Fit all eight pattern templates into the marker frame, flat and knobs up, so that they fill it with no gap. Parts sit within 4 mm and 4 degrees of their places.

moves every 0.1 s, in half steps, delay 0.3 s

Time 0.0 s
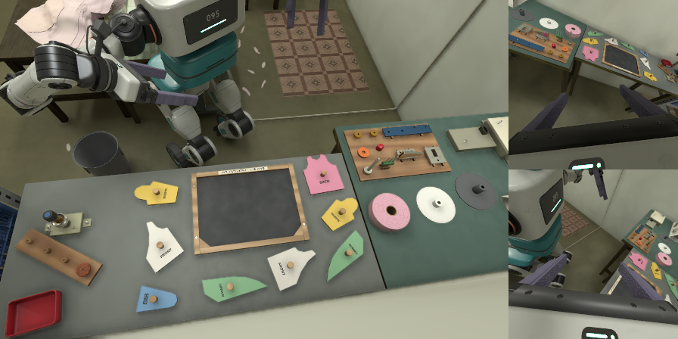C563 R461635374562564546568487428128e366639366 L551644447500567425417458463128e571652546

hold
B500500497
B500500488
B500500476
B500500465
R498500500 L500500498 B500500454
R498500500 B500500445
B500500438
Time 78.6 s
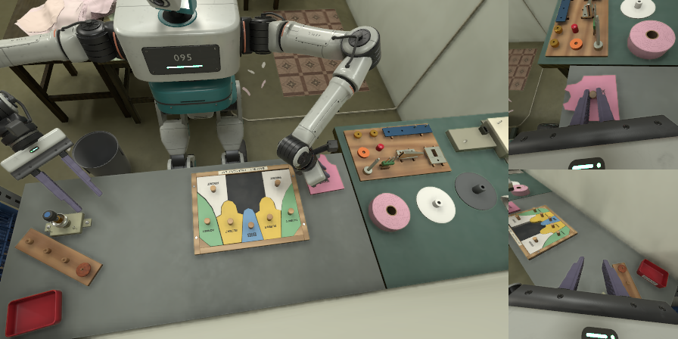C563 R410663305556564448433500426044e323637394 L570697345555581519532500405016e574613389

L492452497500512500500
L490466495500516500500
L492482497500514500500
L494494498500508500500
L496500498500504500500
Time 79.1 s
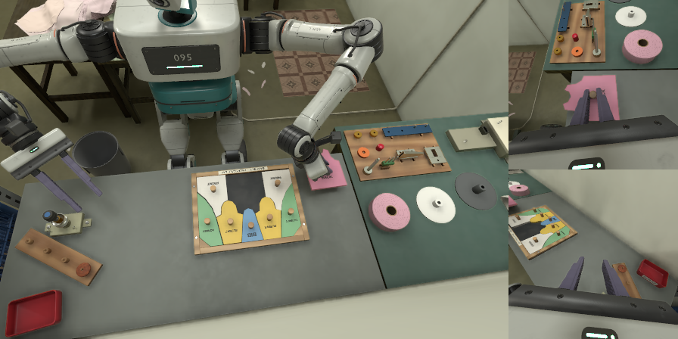C563 R410663305557564448433500426044e323637394 L569686345556582516527500404016e574609392

hold
L500500500
hold
hold
hold
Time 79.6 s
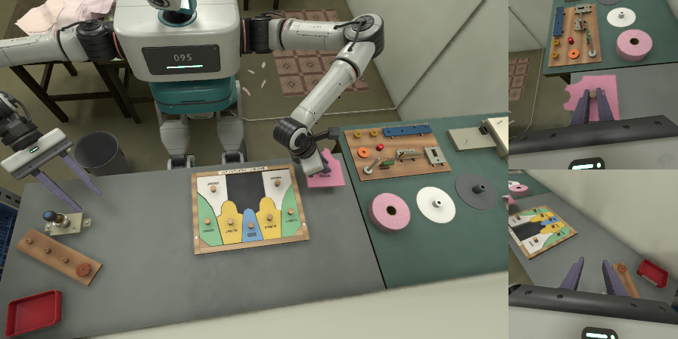C563 R410663305556564448433500426044e323637394 L568684344557582511520500402016e574608393

L498500498500504500500
L494500498500512500500e496492502
L484500495500522500500
L477498494500532500500
L475500494500536500500
L473500492500538500500
L473500490500538500500
L475500492500538500500
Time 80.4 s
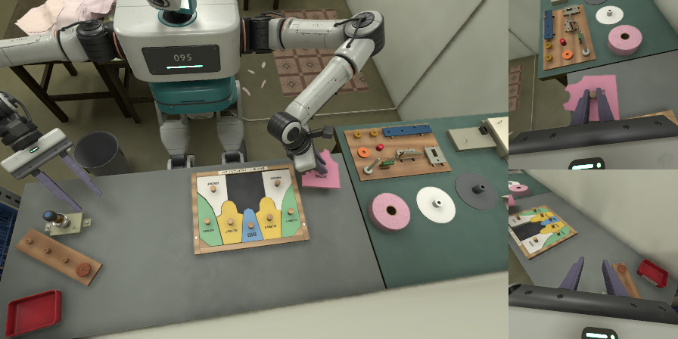C563 R410663305557564448433500426044e323637394 L564684343558581502504500400016e574606394

L475500492500538502500
L473500492502538502500
L473500492502538500500e517518513
L473500492500538500500
L473502494500536500500
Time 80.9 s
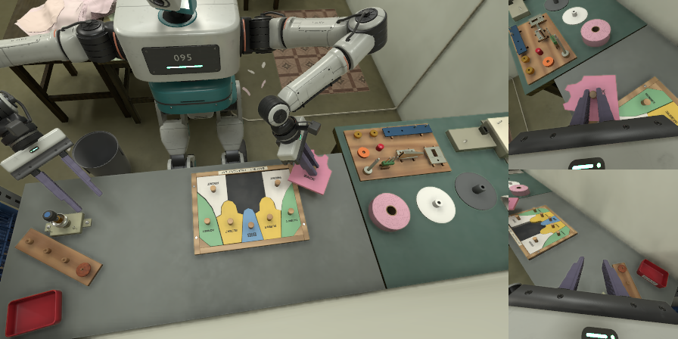C563 R410663305557564448433500426044e323637394 L557684341554582479463500407016e577607399

L473500492500536500500
L473500492500538500500
L473500494500538502500e524530526
L471500494500538502500e524532526
L473500492500538500500
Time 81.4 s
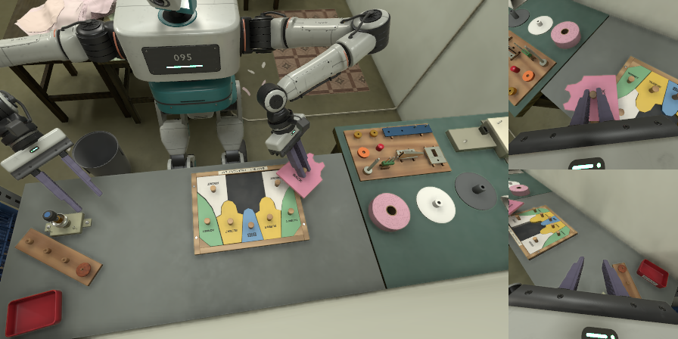C563 R410663305557564448433500426044e323637394 L549684339543582461432501426016e582611404

L473500492498538500500
L471500494500538500500
L471500494500538500500
L471500492500538502500
L471500494500538502500
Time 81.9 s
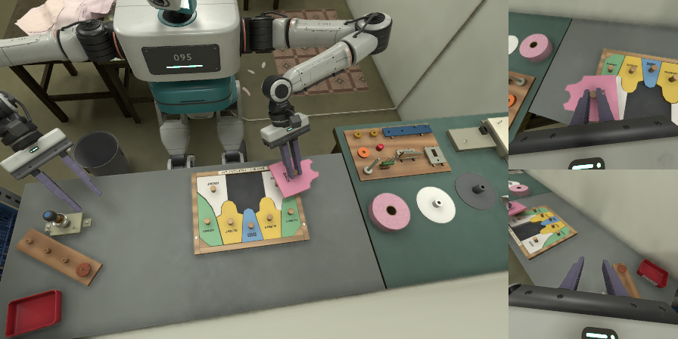C563 R410663305557564448433500426044e323637394 L542684337528582449412500453016e587617410

L473500494500538500500
L473500494500538500500
L471500494500538500500
L471500494500538500500e503506516
L471500494500538500500e503504514
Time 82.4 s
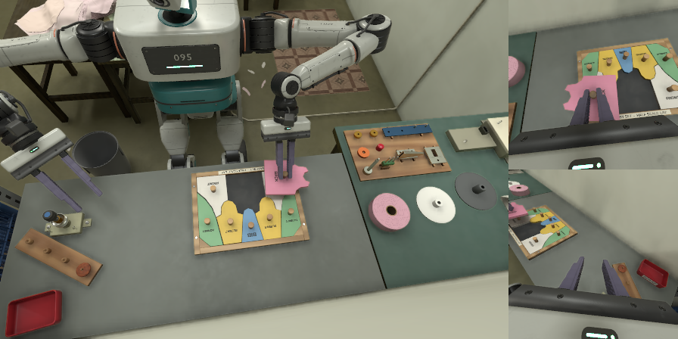C563 R410663305557564448433500426044e323637394 L534684335507582443401500488016e590622417

L471498494500538500500e503508508
L472500496500538502500e503506508
L473500494500538502500
L473498494498538500500
L472500496500538500500
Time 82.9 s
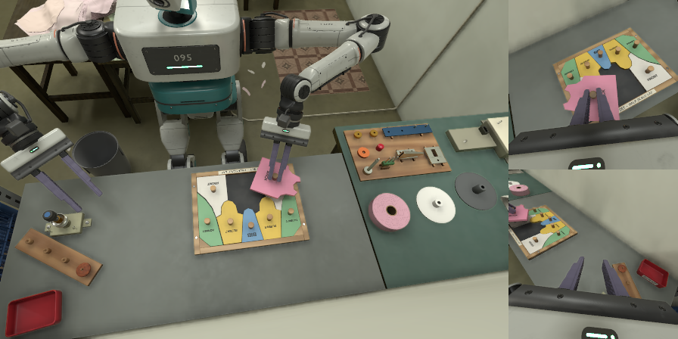C563 R410663305556564448433500426044e323637394 L525684333484582445404500528016e592625421

L472500496500538500500
L474500496500538500500
L474500496498538500500
L474500496498538500500
L474500496500538500500
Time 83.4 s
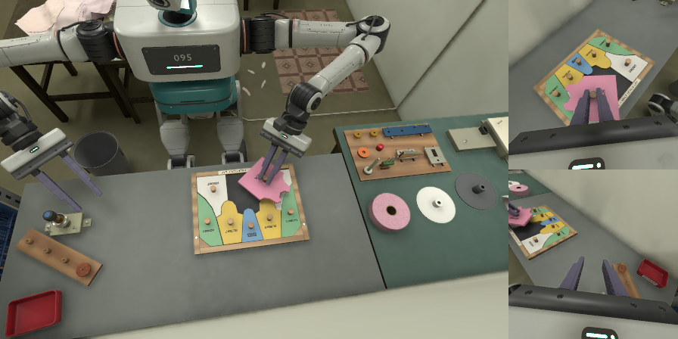C563 R410663305556564448433500426044e323637394 L518684332466582453418500558016e591625419

L474500496500538500500
L474502496500538498500
L474508496500538500500
L474518496500538500500e482500455
L480528498498530500500e485500465
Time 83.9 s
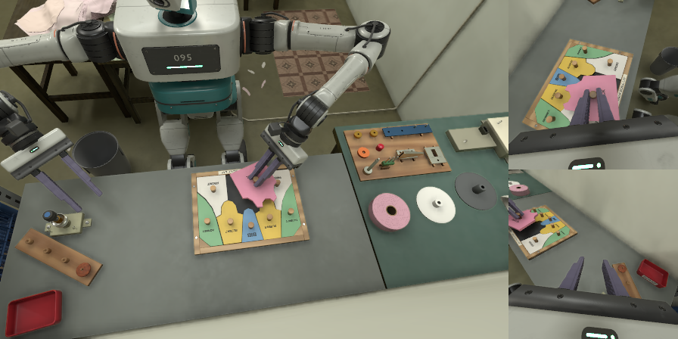C563 R410663305556564448433500426044e323637394 L511684331451581468445499583016e589624412

L486532499498520500500
R500500500 L494524500500510500500
L498512500
L500504500
hold
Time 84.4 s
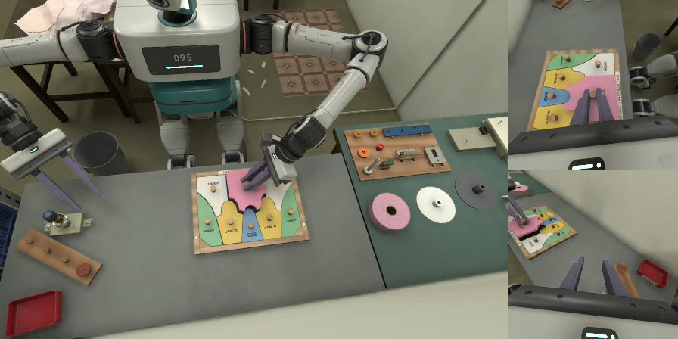C563 R410663305556564448433499426044e323637394 L505690330444581484472500596016e585624401

hold
L500504500
L500508500
L500510500
L500510500
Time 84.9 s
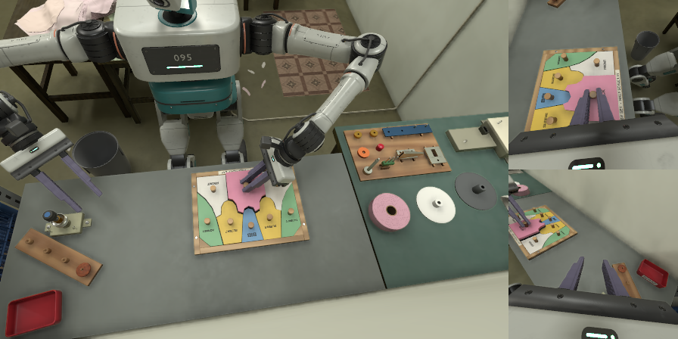C563 R410663305557564448433500426044e323637394 L504692330444582485474500596016e585625401

L498510500
L498510500
L500510500
L502508500
L500504500
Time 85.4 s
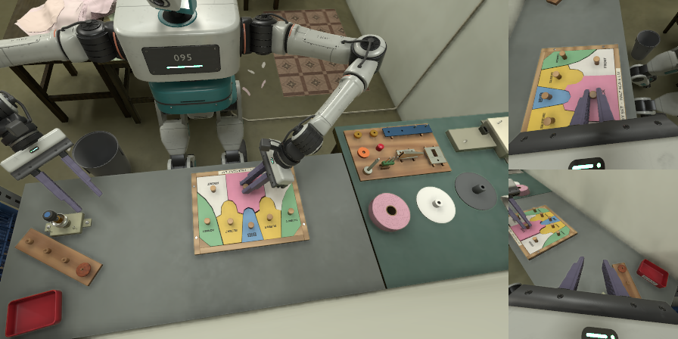C563 R410663305556564448433500426044e323637394 L504695330444582485474500596016e585626400

hold
hold
L500500500
hold
hold
hold
L500500500500500500529
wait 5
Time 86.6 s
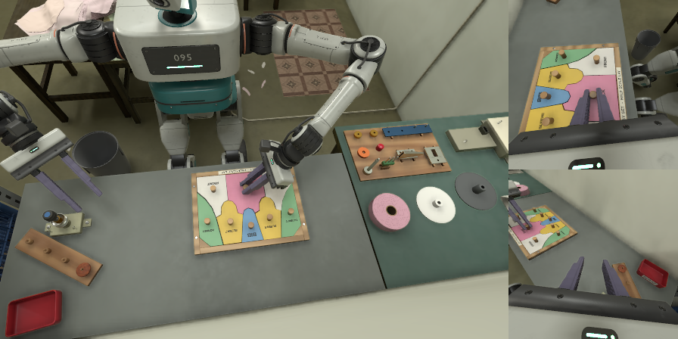C563 R410663305556564448433500426044e323637394 L504696330444582485474500596026e585626400

L500496500
L500488500
L500470502
L504442506
L511422513
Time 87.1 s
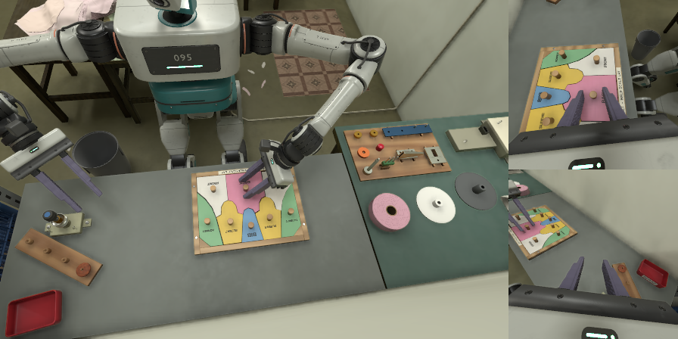C563 R410663305556564448433500426044e323637394 L504695330444582485474500596045e585626400

L522414528
L533414539
L542414547e514488551
L542424551
L542448551
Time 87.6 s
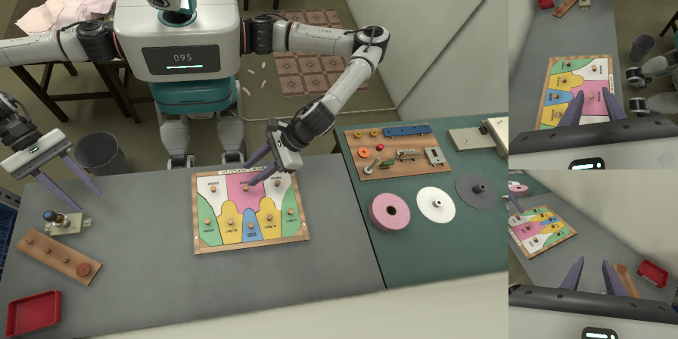C563 R410663305557564448433500426044e323637394 L508676334444582484473500596045e587623406

L542472549502502500500
L540488545
L533498537
L520500524
L509500511
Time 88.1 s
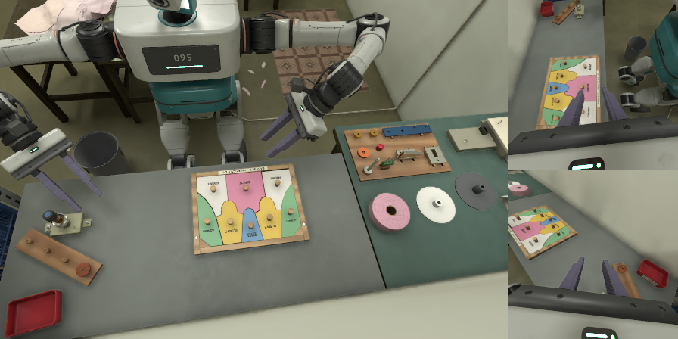C563 R410663305557564448433500426044e323637394 L520661348444581485474500596045e591624421

hold
hold
hold
hold
hold
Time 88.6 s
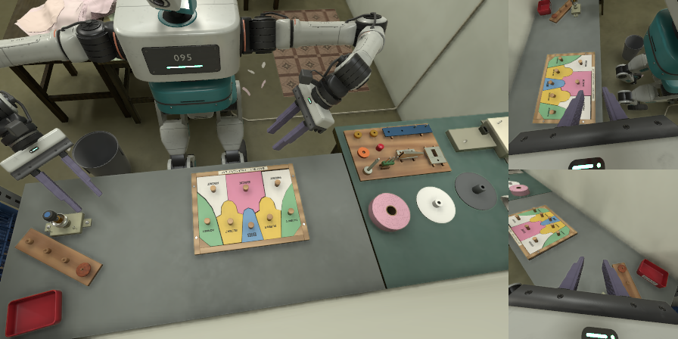C563 R410663305556564448433500426044e323637394 L523661353444582485474500597045e593628427

hold
hold
hold
hold
hold
